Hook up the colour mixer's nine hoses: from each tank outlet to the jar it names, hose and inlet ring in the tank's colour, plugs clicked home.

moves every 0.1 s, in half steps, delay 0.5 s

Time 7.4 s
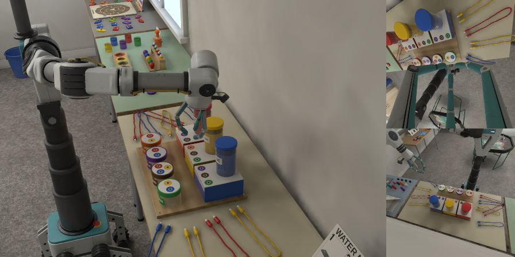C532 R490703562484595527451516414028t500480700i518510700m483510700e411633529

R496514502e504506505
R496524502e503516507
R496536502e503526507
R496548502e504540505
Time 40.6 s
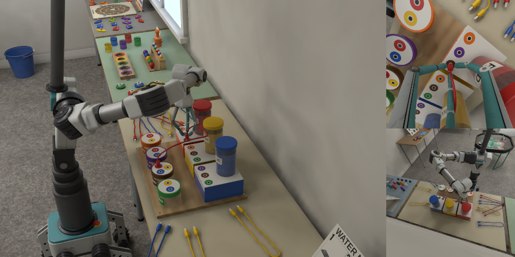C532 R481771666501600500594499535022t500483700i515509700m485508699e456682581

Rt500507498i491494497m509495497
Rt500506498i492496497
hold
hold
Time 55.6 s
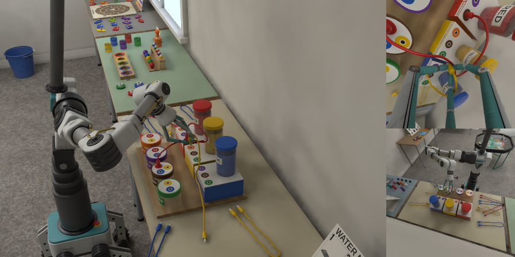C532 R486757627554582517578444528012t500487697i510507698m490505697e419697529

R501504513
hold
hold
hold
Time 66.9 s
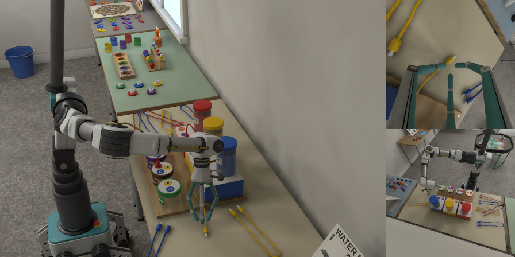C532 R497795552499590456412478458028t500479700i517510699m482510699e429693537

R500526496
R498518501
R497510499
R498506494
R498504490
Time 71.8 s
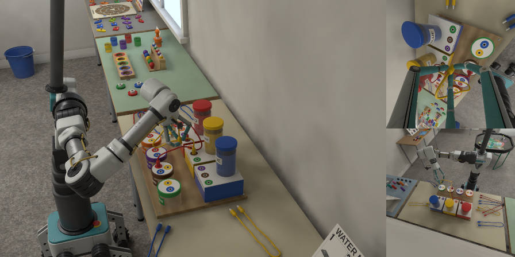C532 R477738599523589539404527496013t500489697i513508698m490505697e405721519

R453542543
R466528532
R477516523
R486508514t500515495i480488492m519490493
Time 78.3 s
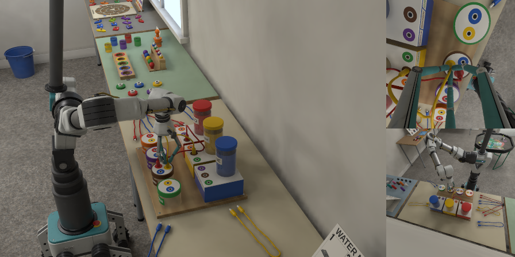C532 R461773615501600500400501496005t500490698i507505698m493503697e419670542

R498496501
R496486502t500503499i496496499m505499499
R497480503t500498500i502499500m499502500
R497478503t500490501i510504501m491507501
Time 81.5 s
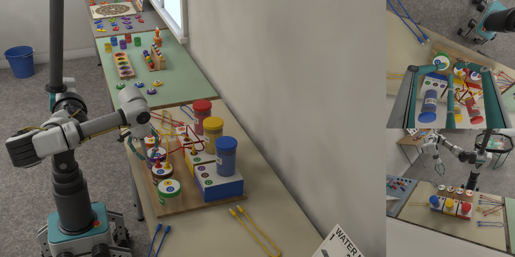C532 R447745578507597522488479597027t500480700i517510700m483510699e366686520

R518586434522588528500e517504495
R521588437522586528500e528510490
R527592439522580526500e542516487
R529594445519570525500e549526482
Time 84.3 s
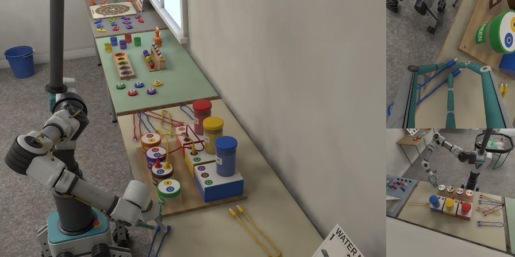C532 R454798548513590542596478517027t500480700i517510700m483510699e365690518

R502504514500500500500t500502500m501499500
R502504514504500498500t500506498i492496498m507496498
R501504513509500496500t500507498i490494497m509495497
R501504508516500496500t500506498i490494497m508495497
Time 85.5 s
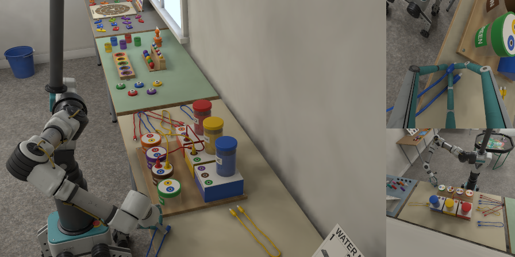C532 R455803552516584552595473514017t500486698i514508698m489506697e365695517

hold
Rt500507498i491494497m509495497
Rt500508498i489493496m511494496
Rt500509497i487491495m512493495
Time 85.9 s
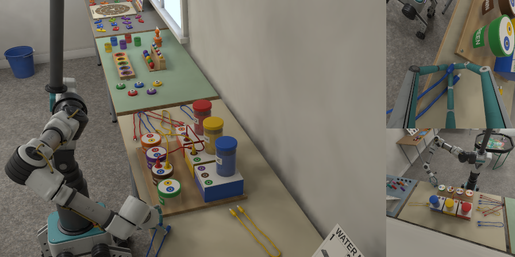C532 R455803552518581556594470513015t500487698i514508698m489506698e364698516

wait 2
R499476503t500512496i483489493m516491493
R499448503t500514495i481488492m518490492
R500412504500500500500m518489492
R501384508e474468511
R503364512498498496500i480488491e467466514
R505352517496496491500e461466516
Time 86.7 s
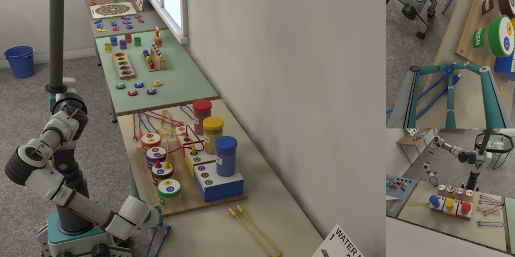C532 R455803552518581556595470513015t500487698i514508698m490506698e364698516

R506346519493494483500e458464520
R507344523491494478500e457466522
R508344525487490473500t500515494i479486490m520489491e455472521
R509346527485488469500t500518493i476484488m523487489e458478520
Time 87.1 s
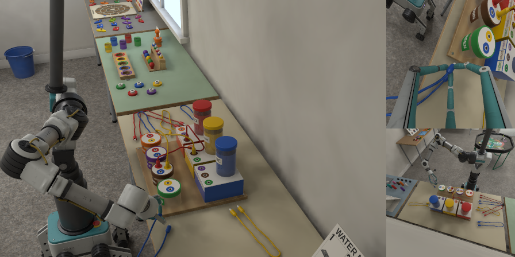C532 R456788553518581556595470513014t500487698i514508698m490506698e360693518

R512346528482484466500t500520492i472483486m526485487e464484517
R510346530480480463500t500521492i471482485m527483486e469488515
R510346530478478462500e477490512
R510348530477478460500e482490510
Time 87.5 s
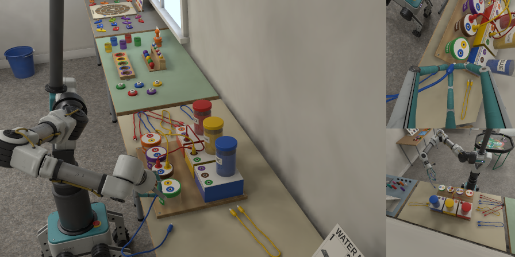C532 R458762556524582552591462518014t500487698i513508698m490506698e352686521

R510348530475478461500e490490508
R510348530472476460500e497494503
R510348530467476457500e511512491
R510348528464474454500e517512489
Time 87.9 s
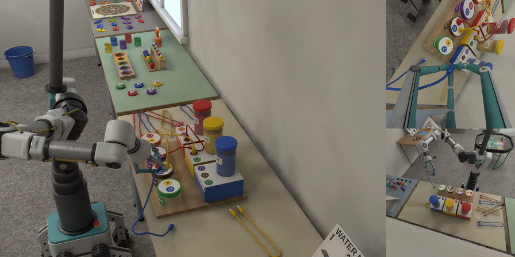C532 R461736560536581546579447531013t500488697i513508698m490506697e345681525

R511354521459472454500e522504491
R518366512458468457500e526490496
R543402493459468465500e550488490
R572438474465468473500
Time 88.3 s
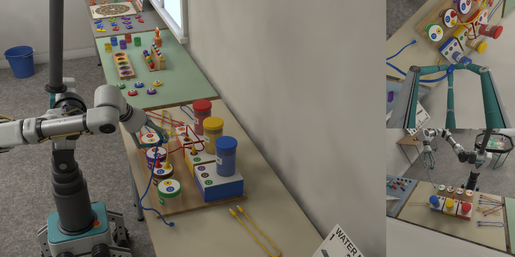C532 R464710565549578539560438550013t500488697i513508698m490505697e342679527

R595472463470470480500i471481485m527485487
R604490459472470484500
R602498458472470486500
R600500458470470486500
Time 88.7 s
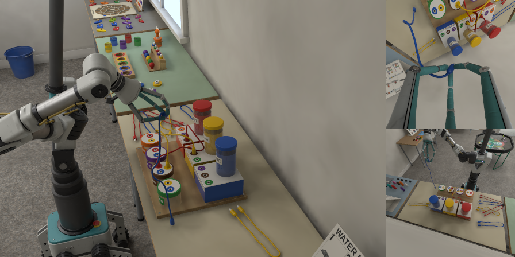C532 R467686567563572530533440573013t500488697i513508698m490505697e345678527

R599504457470472486500t500513496i479486490m518490492
R599504457470472486500t500515495i479487491m519489492
R599506457470470486500
R598506455470470486500
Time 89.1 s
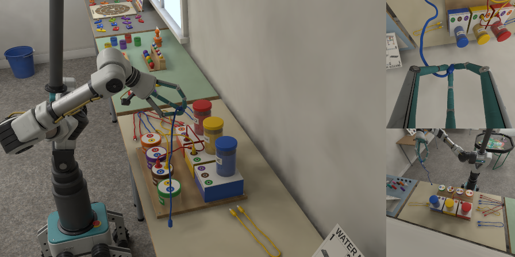C532 R481681562565570529514451586013t500488697i513508698m490505697e359676524

R600512454470470486500t500517494i477486490m521488491
R596518455470470486500t500516495i478487491m520489492
R583538461470470486500t500518493i475485489m523487489
R565560473469472487500t500521492i472483487m526485487
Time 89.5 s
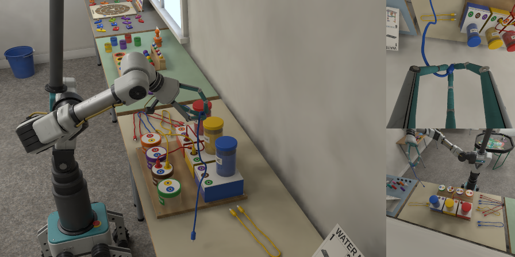C532 R501681553565570529492468594014t500488697i513508698m490506697e375675524

R525584507468472490500t500516494i478486490m520488491
R485602543468472492500t500515495
R458602580469472493500
R448594604470474495500
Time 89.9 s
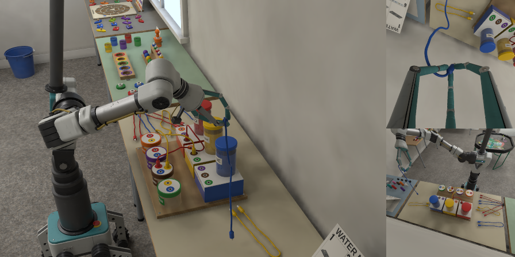C532 R519684545564571529472486595013t500488697i513509698m490506698e390674527

R449584621473476498500
R452578628476478499500t500518493i475485488m523486489
R457574631479482502500t500516494i477486490m521488491
R462572633481484501500i478486491e512488508
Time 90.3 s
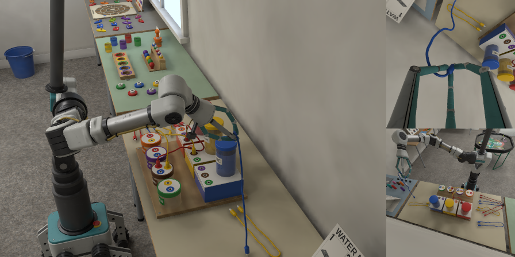C532 R523700546564572527456505590013t500488697i513509698m490506698e394680525

R469574632484486502500e526478515
R473580628488488503500
R476592618492492506500t500517494i477485489m522487490
R479604606492496508500t500520493i473484487m525485488
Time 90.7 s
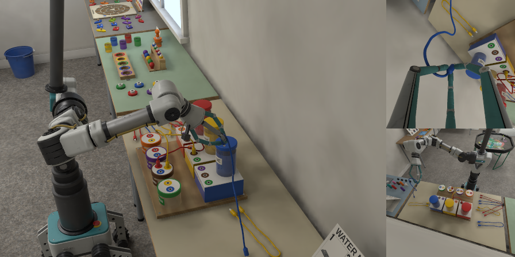C532 R515715566562575524445520581013t500488697i513509698m490506698e389685521

R480620578494498507500t500517494i477485489m522487490
R482630546496500506500t500520493i473484487m525485488
R480628504497500503500t500522491i470482485m528484486
R480614474t500515495i478486490m520488491
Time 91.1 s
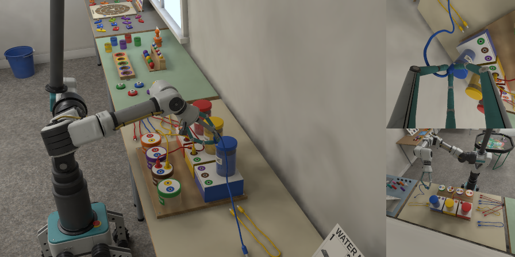C532 R510729588559578521439527574013t500488697i513509699m490506698e391679524

R481590454t500515495
R482564451
R487542458
R489524468
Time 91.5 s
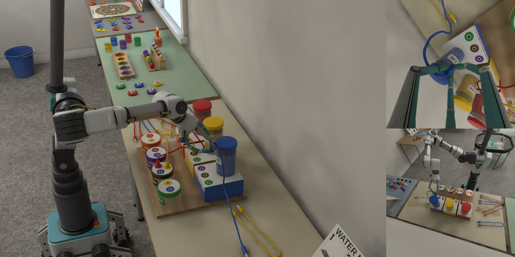C532 R507750600555581518437527573013t500488697i513509699m490506698e399673530

R492512480
R494504490
R497500497
hold
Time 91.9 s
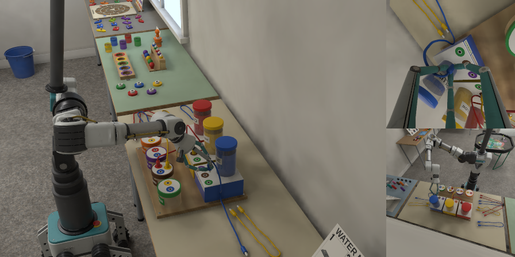C532 R504766593555581518437527573013t500488698i513509699m490506698e398680526

hold
hold
R498498501497500503500
R500502500495500509500
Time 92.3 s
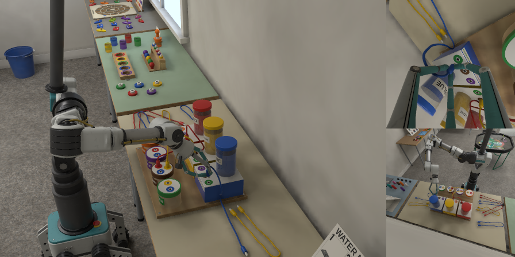C532 R503769589555582518437527573013t500488698i513509699m490506698e396681524

R503506501493500514500
R503508501494500516500
R501508502495500513500
R501508502497500508500
R499508503
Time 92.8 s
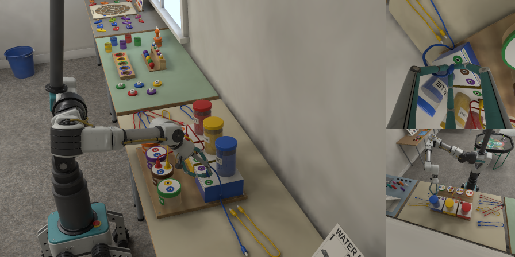C532 R503769589554582517436527572013t500488698i513509699m490506698e396681525

R498510501
R498510501
R496510502
R496510502
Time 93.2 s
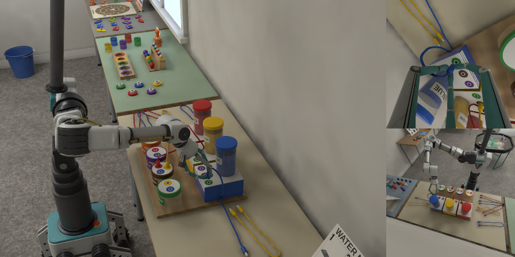C532 R503771589547587514434524571013t500488698i513509699m490506698e401682526

R496510502
R496512502
R497514499t500517494i477485490m523488490
R497514499t500520492i474484487m526486488
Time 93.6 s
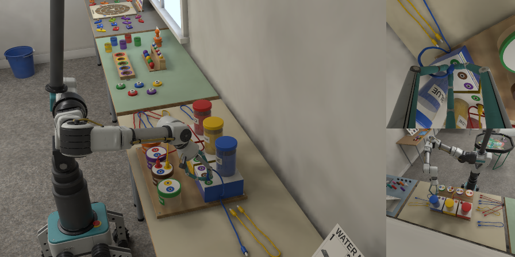C532 R503773589546588514434524571013t500488698i513509699m490506698e402682526

R497514499t500523491i471482486m529485486
R497512499t500524491i470480485m531484485
Rt500523491
hold
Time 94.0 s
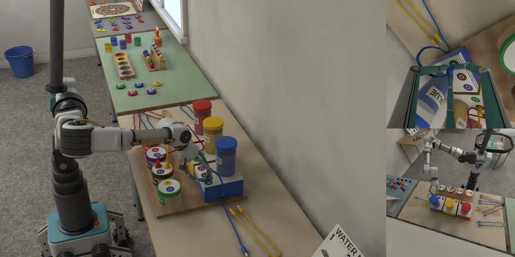C532 R503775589547587514434524571013t500488698i512509698m490505698e403683526

R497510499
hold
hold
R498502501t500518494i478485490m524488490
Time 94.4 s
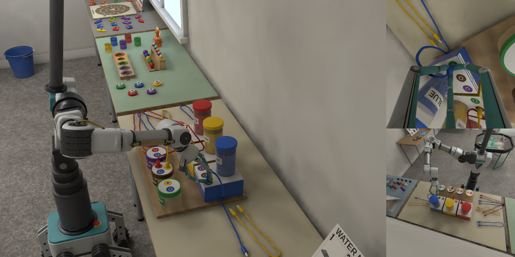C532 R503776589547587514434524571012t500489697i512509698m490505697e403684526

R498496501498502505500t500506498i492495497m508496497
R503486501493502520500t500499500i501500500m499500500
R507478501486502540500t500499500i501501500m499500500
R512470504483500557500t500498500i502501500m499500500
R515464509480500567500t500501500i499499500m502498500
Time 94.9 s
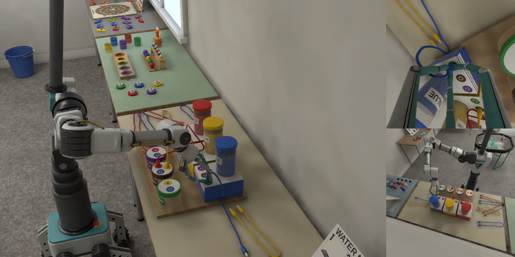C532 R503776589547587514434524571012t500488697i512509698m490505697e403684526

R512466512485498558500m504498499
R508476514490498543500t500496502i502499501m500502501
Rt500499502i499497501m497503501
R497494503498500510500t500502500i495496499m505498499
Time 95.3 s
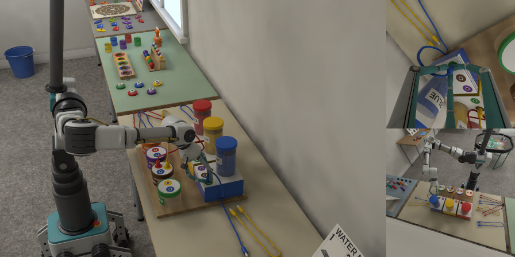C532 R503775588538592510433520571016t500487698i513510699m487507698e408681529

Rt500501500i499499500m502499500
Rt500504500i496498500m503498500
Ri498499501m502499501
hold
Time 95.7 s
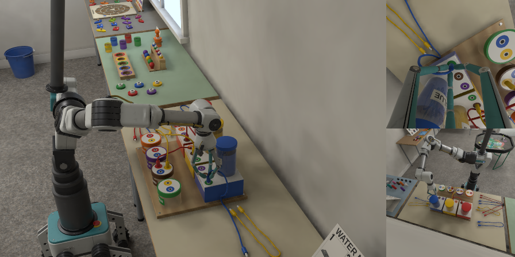C532 R503771588504600501428502570015t500487698i513509699m488506698e425672545

Rt500505498i493496497m508496497
Rt500507498i491494497m509495497
R498500501i492495497
R497506499
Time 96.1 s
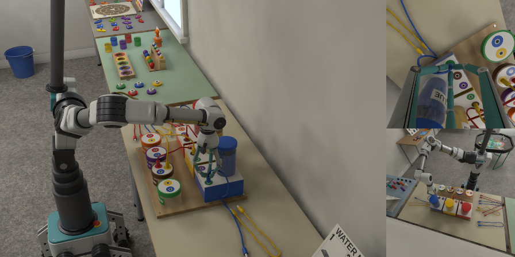C532 R503771589499600500428500570012t500487699i511506699m489506699e428671548

R497514497t500506498i492495497
R496524495
R495532493
R495536493
R497538493
